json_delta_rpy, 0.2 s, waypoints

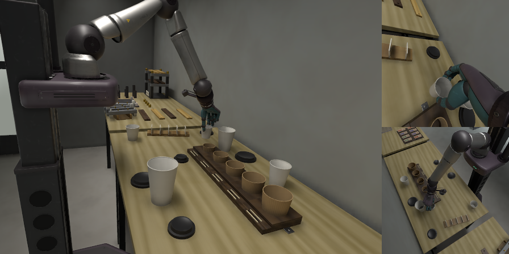R 590 117 104, 1 -1 -100, 79 62 0, 49, tips 15 14 124, 24 79 125, 6 78 125, -10 40 59, -21 40 53. Base. Camera 68 -852 448, 39 87 -30, 92 -39 7

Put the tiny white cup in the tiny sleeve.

{"arm": {"position": {"x": -22.7, "y": -58.6, "z": 19.3}, "rotation": {"roll": -1.3, "pitch": -1.0, "yaw": 2.0}, "grip": 0.36, "thumb": {"thumb_x": -0.2, "thumb_y": 3.2, "thumb_z": 0.0}, "index": {"index_x": -0.9, "index_y": -2.0, "index_z": 0.0}, "middle": {"middle_x": 0.0, "middle_y": -1.0, "middle_z": 0.0}, "ring": {"ring_x": 0.0, "ring_y": 1.0, "ring_z": 1.0}, "little": {"little_x": 0.0, "little_y": 0.0, "little_z": 1.0}}, "base": {"forward": -0.1, "left": -0.1, "turn_left": 0.0}}
